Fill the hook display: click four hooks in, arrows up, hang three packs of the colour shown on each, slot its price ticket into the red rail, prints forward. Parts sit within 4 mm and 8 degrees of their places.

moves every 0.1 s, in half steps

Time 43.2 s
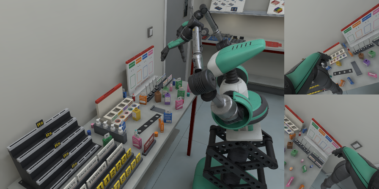C531 R580608644500600501406499535096t515488623i521606624m504606625r487607622l472604602e651628638 L542609533500600500593500464096t515512623i521394624m504394625r487393622l472396602e561604451

hold
B503496496
B510486484
B518473470
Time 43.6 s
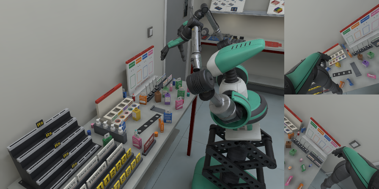C531 R583606648500600502407499538096t515488623i521606624m504606625r487607622l472604602e652628640 L541609538500600501592500462096t515512623i521394624m504394625r487393622l472396602e559604454

B525461458
B529455453
R502504511 L502500511 B529456453
B524463459
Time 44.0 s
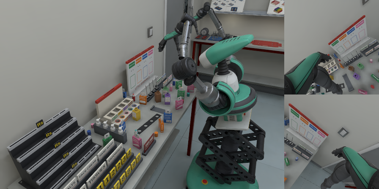C531 R595609677500600500413500548096t515488623i521606624m504606625r487607622l472604602e665628659 L541610572501600499587499451096t515512623i521394624m504394625r487393622l472396602e549604486

B516474471
B507488486
hold
hold
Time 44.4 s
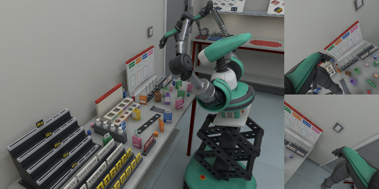C531 R603608686500600501415499553096t515488623i521606624m504606625r487607622l472604602e671628665 L544609584500600500584500447096t515512623i521394624m504394625r487393622l472396602e546604500

hold
hold
hold
hold
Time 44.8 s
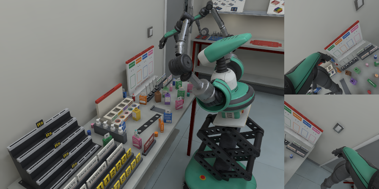C531 R603608686500600501415500553096t515488623i521606624m504606625r487607622l472604602e671628665 L543610584500600500584499447096t515512623i521394624m504394625r487393622l472396602e546604499

hold
hold
hold
hold
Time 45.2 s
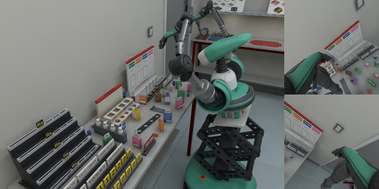C531 R602608685500600501415499553096t515488623i521606624m504606625r487607622l472604602e671628665 L543609584500600500585500447096t515512623i521394624m504394625r487393622l472396602e546604499

hold
Li498500500m500512501r500507501l500501500
Li496500500m500543488r500533498l502518507
Li495500500m501558464r502561474l505549500
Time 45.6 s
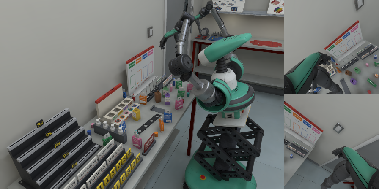C531 R602608686500600501415499553096t515488623i521606624m504606625r487607622l472604602e671628665 L543609584500600500585500447094t515512623i519394624m504412625r487405623l472400604e546604499

Lm502543455r502554453l507562474
Li498500500m502519466r504530452l505543455
Lr502507473l503515462
Lm500502493r500501492l501500480
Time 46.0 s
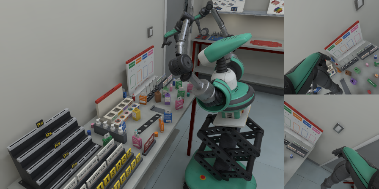C531 R602608686500600501415499553096t515488623i521606624m504606625r487607622l472604602e671628665 L543609584500600500585500447072t515512623i515395624m506456579r490460571l478461565e546604499

Lm500501495r500500495
L499504502500502500500t500495501i500505501l501500496
L497512508500508500500t500490501i500510501
L491526518501518498500t500488501i500512501l500500499
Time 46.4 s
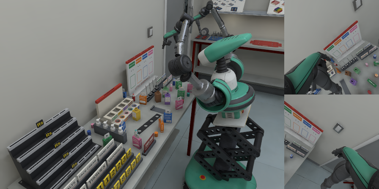C531 R603608686500600501415499553096t515488623i521606624m504606625r487607622l472604602e671628665 L543611585500600500582500443060t515505624i516403625m506457574r490460567l479461560e545605499

L485548534502532497500t500487500i500513500
L478568546502544497500t500488500i500513500
L474580553502554497500t500487500i500513500
L472586559504560495500t500486500i500513500e455560503
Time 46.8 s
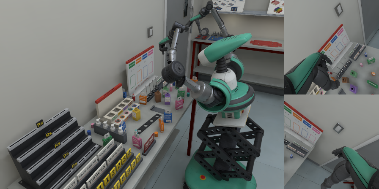C531 R602608686500600501415499553096t515488623i521606624m504606625r487607622l472604602e671628665 L538625595503600501559499420037t515489624i516419625m506457574r490460567l479461559e537614500

L471590561504560495500t500495500i500505500r500500499
L471592561504560495500t501479497i502520497m500500498r500500498l500500498
L473592562502560494500t500499500i500502500m500499500r500500499l500500501
L473592562502562494500t500499500m500500501l500500501
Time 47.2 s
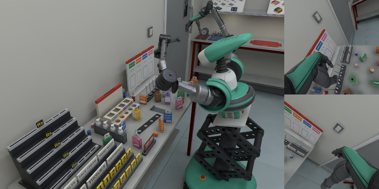C531 R602608685500600501415499553096t515488623i521606624m504606625r487607622l472604602e671628665 L533644607507600500520498402019t516477624i516431625m506456573r490460566l479461559e529627505

L473592562502562494500m500500501e477562550
L471590561502560494500
L474590561500560493500
L475590559499558494500
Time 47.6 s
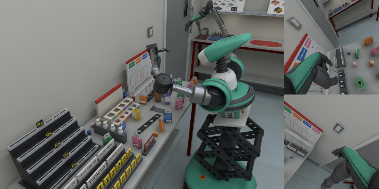C531 R602608685500600501415499553096t515488623i521606624m504606625r487607622l472604602e671628665 L527663620511599496477499403024t515480624i516426625m506456574r490460566l479461560e525640518

L476590557499556494500
L481588548499546492500
L487586533497534490500
L491582521496522489500e522534554
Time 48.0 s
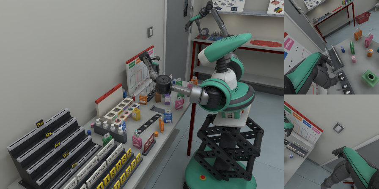C531 R602608686500600501415499553096t515488623i521606624m504606625r487607622l472604602e671628665 L523680628515598491451500413024t515480624i516426625m506456574r490460566l479461560e528651536

L497578510492510487500e517530538
L500574503491502486500
L500566500491500488500
L500552500493500490500
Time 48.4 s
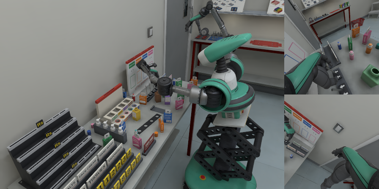C531 R602608686500600501415500553096t515488623i521606624m504606625r487607622l472604602e671628665 L523696629525596484447500415024t515480624i516426625m506457574r490460566l479461560e531658543

L500534500495500494500
L503520500498500496500
hold
hold
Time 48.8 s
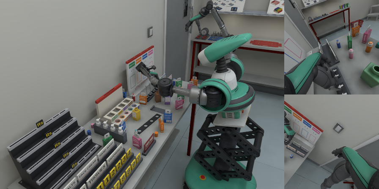C531 R602608686500600501415499553096t515488623i521606624m504606625r487607622l472604602e671628665 L524700629528595483447500415024t515480624i516426625m506457574r490460566l479461560e533660545

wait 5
L500500500
L498502499500498500500
L498506499
L498508499499498502500
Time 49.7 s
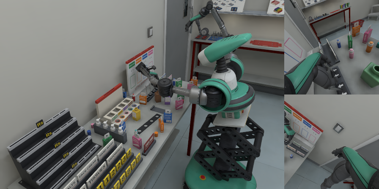C531 R602608686500600501415500553096t515488623i521606624m504606625r487607622l472604602e671628665 L523701629528595483448500415024t515480624i516426625m506457574r490460566l479461560e532661545

L497508500499498502500
L497508500500496500500
L498510499
L498510499
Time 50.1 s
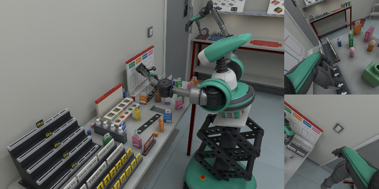C531 R602608686500600501415500553096t515488623i521606624m504606625r487607622l472604602e671628665 L523703629528595483450500414024t515480624i516426625m506457574r490460566l479461560e532662544

L500508500
L502508501
L500510500
L500510500
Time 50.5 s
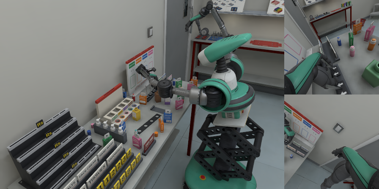C531 R603608686500600501415499553096t515488623i521606624m504606625r487607622l472604602e671628665 L523705629528595484450500414024t515480624i516426625m506457574r490460566l479461560e532663544

L501508498
L501506498
hold
hold
hold
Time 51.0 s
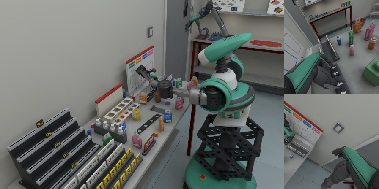C531 R603608686500600501415499553096t515488623i521606624m504606625r487607622l472604602e671628665 L523706629528595484450500414024t516480624i516426625m506457574r490460566l479461560e532663544

L500498500t499496500i499504500
L500496500
L500494500i500499500
Lt500500501
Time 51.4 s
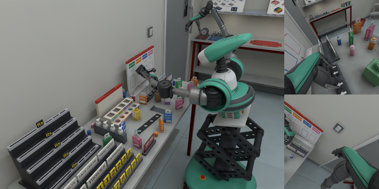C531 R602608686500600501415500553096t515488623i521606624m504606625r487607622l472604602e671628665 L523705629528595483450500414021t515477624i515427625m506457574r490460566l479461560e532663544

Lt501491498i501511498m500500499r500499499l500500499
Lt502481495i502522495m500500497r500500497l501500497
Lt503473491i504529491m500500497r500500497
Lm500500497r500500497l501499497
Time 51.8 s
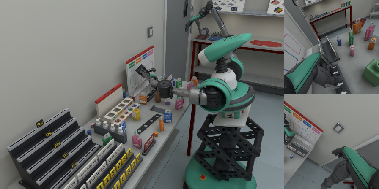C531 R602608686500600501415500553096t515488623i521606624m504606625r487607622l472604602e671628665 L523705629528595484450500414017t515475624i516430625m506457571r490460563l479461557e532663544

Lt503473491m500500497r500500497l501500497
L501496498i502527491m500500497r500500497l500500498
L501492498m500500497r500500497l500500498
L500482500m500500497r500499497l500500498
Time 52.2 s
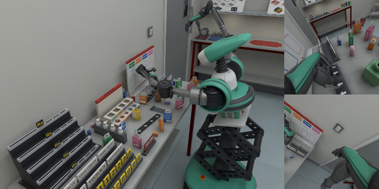C531 R602608686500600501415500553096t515488623i521606624m504606625r487607622l472604602e671628665 L523704629528595484450500414017t515475624i514430625m506457567r490460559l479460554e532663544

L502472501500500503500
L504458508504500508500m500500497r500499498l500499498
L507446518511500516500e493466490
L513440532518500529500
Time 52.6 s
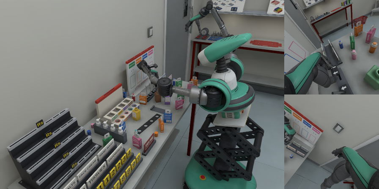C531 R602608686500600501415500553096t515488623i521606624m504606625r487607622l472604602e671628665 L523695632520597488450500414017t515475624i514430625m506457564r490459557l478459552e531659543

L517440543524500541500t502473491m500499498r499499499l500499499
L520444553531500549500
L521448559533500553500
L521452561534502554500m500499500r500498499e500458490
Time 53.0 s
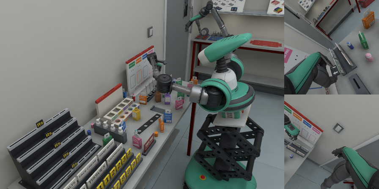C531 R602608686500600501415500553096t515488623i521606624m504606625r487607622l472604602e671628665 L526684644485598508449500414017t515475624i514430625m506456563r490458556l478459551e530651539

L523452563535502557500
L523454563535500557500
L522454564536500555500
L520456563536502555500
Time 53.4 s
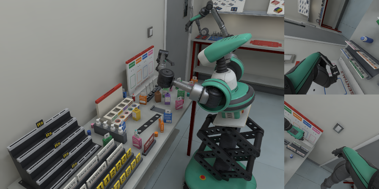C531 R603608686500600501415500553096t515488623i521606624m504606625r487607622l472604602e671628665 L529674658449580531449500414018t515475624i514430625m506455563r490457556l478459551e532642540

L518458562536502558500
L517460563535500557500
L513460562533500553500
L501466558527500543500
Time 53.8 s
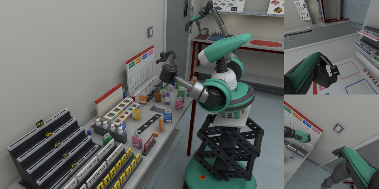C531 R603608686500600501415500553096t515488623i521606624m504606625r487607622l472604602e671628665 L531665671424547546448499415017t515475624i514430625m506455563r490457556l478459551e537638546

L486476552523500533500
L473486542514500521500
L466492532507500510500
L470496520
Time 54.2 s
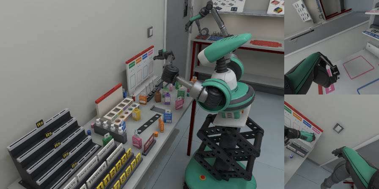C531 R602608686500600501415500553096t515488623i521606624m504606625r487607622l472604602e671628665 L525662680419533549448500415017t515475624i514430625m506455563r490457556l478459551e540641552

L482500511t501473491e502516507
L492500504e499516504
hold
hold
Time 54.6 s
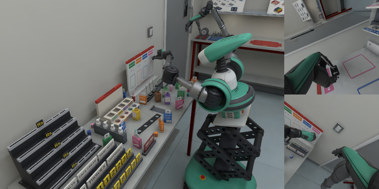C531 R602608686500600501415499553096t515488623i521606624m504606625r487607622l472604602e671628665 L524662681419532549448500415017t514475624i514430625m506455563r490457556l478459551e541643553

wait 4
L498498499
L497500500
L494500501501502498500e496514499
L493500502500504497500e494522501
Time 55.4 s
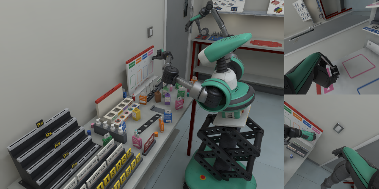C531 R603608686500600501415499553096t515488623i521606624m504606625r487607622l472604602e671628665 L523662681420533550447500415017t514475624i514430625m506455563r490457556l478459551e540644553

L489500502500502497500e496516499
L489500502502502497500e497506498
L492500501502502497500e498502499
L492500501
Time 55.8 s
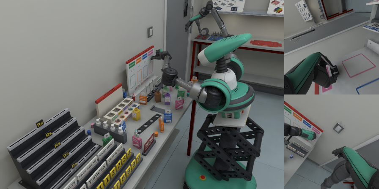C531 R602608686500600501415499553096t515488623i521606624m504606625r487607622l472604602e671628665 L521662681421534552446502416017t514475624i514430625m506455563r490457556l478459551e539646553

L493500502
L492500504
L492500507
L491500506
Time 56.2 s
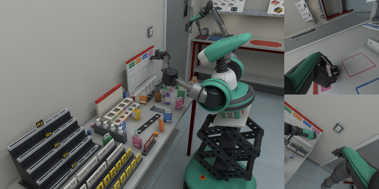C531 R602608686500600501415500553096t515488623i521606624m504606625r487607622l472604602e671628665 L519662682422534552446503416017t513475624i514430625m506455563r490457556l478459551e540647554

L492500504
L496500502
L496500502
hold
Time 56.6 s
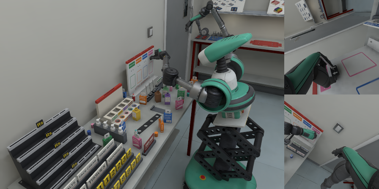C531 R603608685500600501415499553096t515488623i521606624m504606625r487607622l472604602e671628665 L518662683422534552446503416017t513475624i514430625m506455563r490457556l478459551e541647554

L496500502
hold
hold
L500500500
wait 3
L500500500
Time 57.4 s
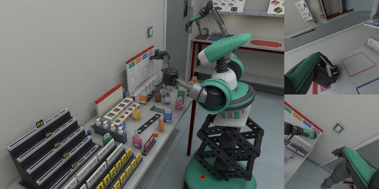C531 R603608686500600501415499553096t515488623i521606624m504606625r487607622l472604602e671628665 L519662683421534552446502416017t513475624i514430625m506455563r490457556l478459551e541647554

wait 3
Lt502481495i503520495
Lt501494499i501506499
Lt500501500i500499500
Lt500501500i500499500
Lt500501500i500498500
Lt500502500i500498500
Lt500506500i500495500m500501502r500501502l500501501
Lt501506500m500501506r500502504
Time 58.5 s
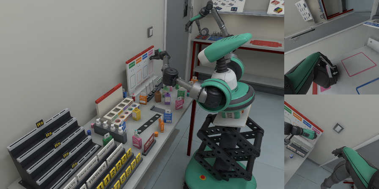C531 R602608686500600501415500553096t515488623i521606624m504606625r487607622l472604602e671628665 L518662683422534552446502416024t513479624i514426625m506455563r490457556l478459551e541647554

Lt502504500i501498500m500502507r500503505l501502505
Lm500501507r500501506l501501504
L501498498m500500505
L505498496m500500504r500499503l500500502
